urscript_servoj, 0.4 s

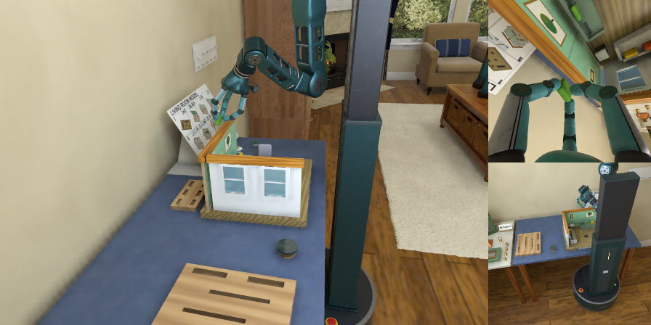R joints -47 -14 141 -49 -112 -82, 321 115 273, 39 21 -90, -39 92 4, 25, tips 0 -25 152, 8 5 147, -23 13 152. Torso joints 838. Base. Camera -2 1139 631, 22 -87 -44, -97 -22 -5
servoj([-0.8121, -0.2426, 2.4625, -0.8500, -1.9630, -1.4353])
rq_move(212)
set_thumb([0.000, -0.025, 0.152])
set_index([0.008, 0.005, 0.147])
set_middle([-0.023, 0.013, 0.152])
set_torso([0.838])
set_base([0.000, 0.000, 0.0000])

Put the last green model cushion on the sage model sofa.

servoj([-1.0028, -0.3293, 2.3541, -0.8836, -1.9625, -1.3643])
rq_move(237)
set_thumb([0.000, -0.014, 0.148])
set_index([0.009, 0.005, 0.147])
set_middle([-0.009, 0.005, 0.146])
set_base([0.000, 0.000, 0.0001])
